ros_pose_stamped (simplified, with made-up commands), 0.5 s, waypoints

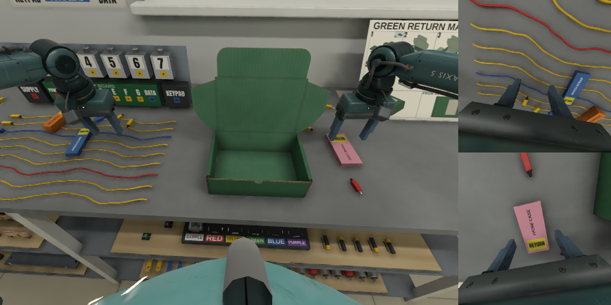R 572 -299 58, 2 0 -100, -9 100 0, 78. L 538 367 72, 17 1 -98, -10 100 -1, 55. Base. Head 3 46. Camera 110 5 442, 70 4 -71, 6 -100 0
right_pose: {position: {x: 0.5717, y: -0.2988, z: 0.0583}, orientation: {x: -0.043, y: 0.999, z: 0.000, w: 0.009}}
right_gripper: {position: 0.0780}
left_pose: {position: {x: 0.5383, y: 0.3673, z: 0.0723}, orientation: {x: -0.048, y: 0.995, z: 0.002, w: 0.087}}
left_gripper: {position: 0.0551}
base: {forward: 0.0000, left: 0.0000, turn_left: 0.000}
head: {pan: 0.060, tilt: 0.796}

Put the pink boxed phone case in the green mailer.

right_pose: {position: {x: 0.5716, y: -0.2986, z: 0.0579}, orientation: {x: -0.043, y: 0.999, z: 0.000, w: 0.009}}
left_pose: {position: {x: 0.5593, y: 0.4854, z: 0.0561}, orientation: {x: -0.067, y: 0.998, z: 0.002, w: 0.000}}
